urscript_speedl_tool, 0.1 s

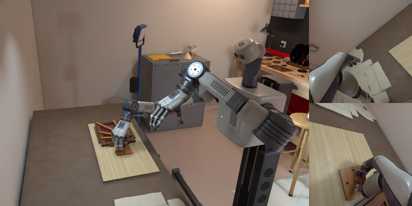R -135 767 1233, 0 100 0, -43 0 -90, 20, tips 15 30 124, 24 64 125, 6 64 125, -10 40 66, -21 39 59. L 69 457 915, 0 100 0, 94 0 34, 96, tips 15 12 123, 21 -106 124, 4 -106 125, -13 -107 122, -28 -104 102. Base. Camera 1651, 2 38 92, 100 -4 0

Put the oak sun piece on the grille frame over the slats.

speedl(in_tool([0.000, 0.000, 0.000, 0.00, 0.00, 0.00]), a=5) # right
rq_move(249) # right
set_thumb([0.000, -0.015, -0.004]) # right
set_index([0.000, 0.000, 0.000]) # right
set_middle([0.000, 0.000, 0.000]) # right
set_ring([0.000, 0.000, 0.000]) # right
set_little([0.000, 0.000, 0.000]) # right
speedl(in_tool([0.000, 0.000, 0.000, 0.00, 0.00, 0.00]), a=5) # left
rq_move(0) # left
set_thumb([0.000, 0.000, 0.000]) # left
set_index([0.000, 0.000, 0.000]) # left
set_middle([0.000, 0.000, 0.000]) # left
set_ring([0.000, 0.000, 0.000]) # left
set_little([0.000, 0.000, 0.000]) # left
set_base([0.000, 0.000, 0.00])
